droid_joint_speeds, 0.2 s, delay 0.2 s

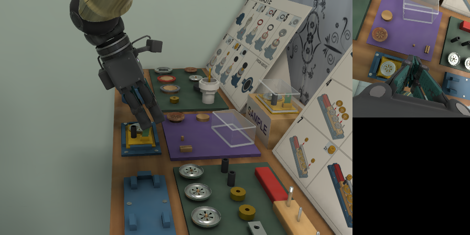R joints 115 -9 71 115 81 71 122, 483 295 66, 42 3 -91, 6 -100 0, 0. Torso joints 518. Camera 476 -387 369, 8 91 -41, 100 -8 2

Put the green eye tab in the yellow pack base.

[0.08, -0.16, -0.10, 0.10, -0.28, 0.12, 0.33, 1.00, 0.000]
